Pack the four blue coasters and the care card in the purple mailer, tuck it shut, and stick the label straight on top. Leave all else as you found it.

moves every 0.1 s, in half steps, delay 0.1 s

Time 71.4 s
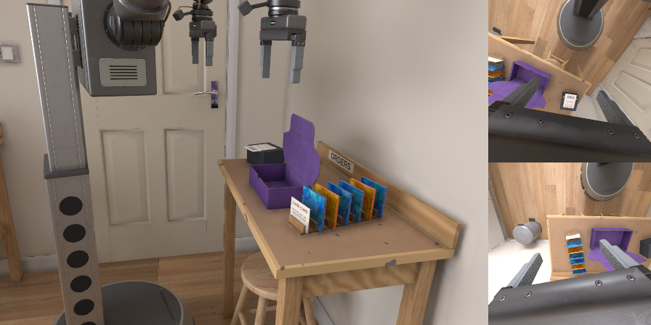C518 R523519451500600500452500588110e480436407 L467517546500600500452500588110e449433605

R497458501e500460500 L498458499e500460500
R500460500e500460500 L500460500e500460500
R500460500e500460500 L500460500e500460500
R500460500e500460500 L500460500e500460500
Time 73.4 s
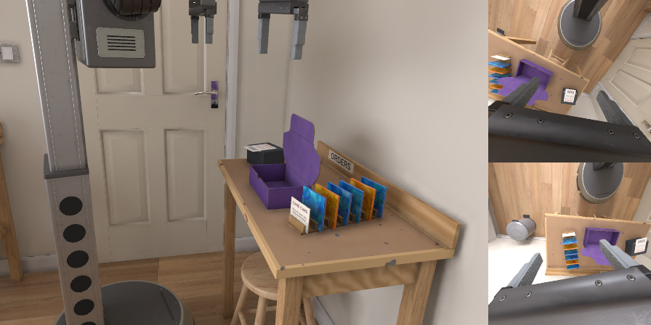C518 R521508448499600508445492583110e479426401 L467502546500600500452500588110e450416605

R491540500516478500500
R489544508519474499500
R491548518521468500500e503576468
R489552528522464498500e511584474
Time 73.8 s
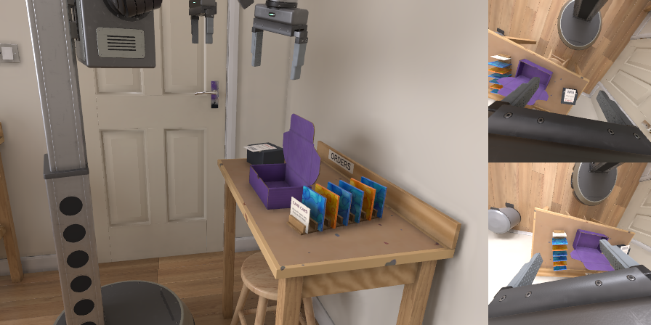C518 R519517449496598521431482570110e477438393 L467502546500600500452500588110e450416605

R491554538522460496500e517586482
R491556552523454494500e524590488
R491554563524450493500e534590500
R492548575524444490500e547588514
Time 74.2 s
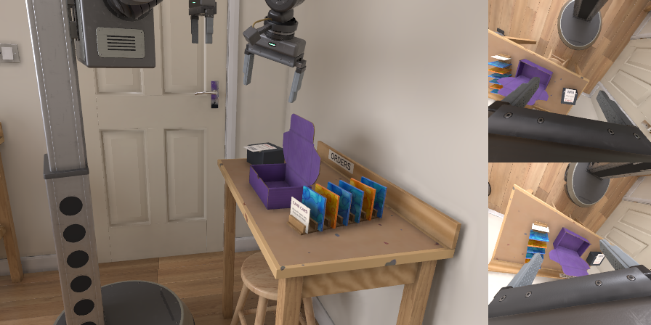C518 R517529458490593536412475541110e481457389 L467501546500600500452500588110e450416605

R491542586523440487500e555580525
R490536592522436484500e560572536
R488532595521432482500e566562546
R488522595520430479500e572542556 L499500502
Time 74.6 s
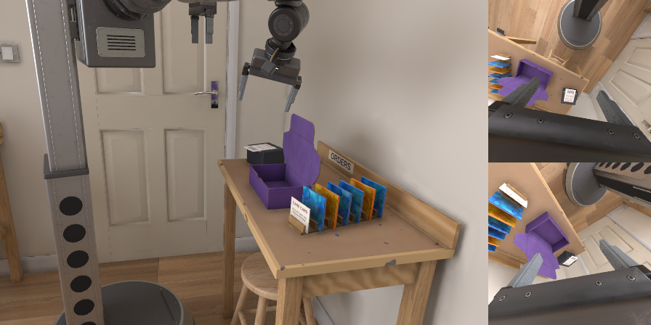C518 R515538477480587544402481493110e492474394 L467501546500600500452500588110e450416605

R489514594517428477500e575526567
R487508588514428474500e576514574
R489504580511428472500e570500578
R491500572509426471500e569486584
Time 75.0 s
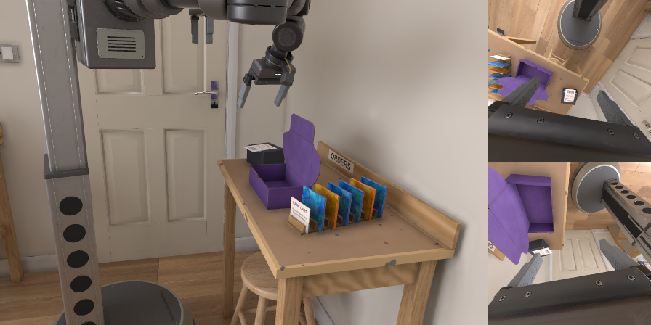C518 R513541496472587542419502442110e508481408 L467501546500600500452500588110e449416605

R496496563504428471500e562472587
R499494554503432470500e556460582
R503494540500436470500e542452574
R506490531495438470500e538446574
